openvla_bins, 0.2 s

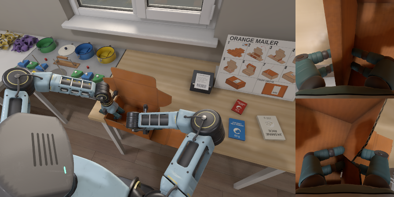R 36 143 903, 42 22 88, 91 -9 -41, 1, tips 18 -7 108, 19 10 109, -19 8 108, -19 -6 105. L -189 96 944, 9 58 81, 92 26 -28, 22, tips 18 20 107, 19 -19 107, -19 -18 107, -19 20 108. Base. Camera 821, -7 -58 -81

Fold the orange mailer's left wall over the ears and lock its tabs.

128 128 128 128 128 128 0 128 128 128 128 128 128 128 128 128 128 128 128 127 127 128 128 133 125 15 128 127 127 128 129 127 128 129 127 128 128 128 128 128 128
